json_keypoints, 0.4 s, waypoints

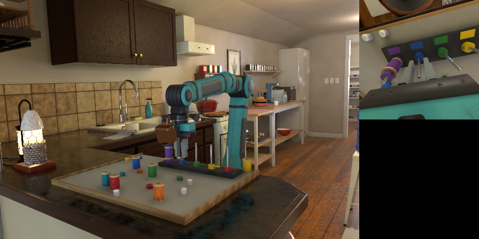R 442 197 70, 0 0 -100, -40 92 0, 24. Camera 1010 1173 337, -50 -86 -12, -86 51 -4
{"arm": {"points": [441.4, 197.4, 190.2, 450.3, 177.1, 70.2, 432.9, 217.4, 70.2]}}

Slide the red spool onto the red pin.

{"arm": {"points": [535.3, 220.9, 204.4, 547.2, 203.2, 84.3, 522.9, 239.7, 84.5]}}
